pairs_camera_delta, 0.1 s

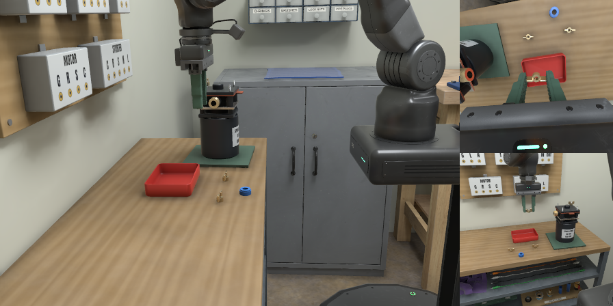R -65 -112 976, 3 95 30, -15 30 -94, 31. Camera 370, -3 -95 -30

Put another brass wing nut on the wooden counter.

position x=+2 y=+44 z=-36 rotation rx=-0.3 ry=+0.0 rz=+0.1 grip=-5
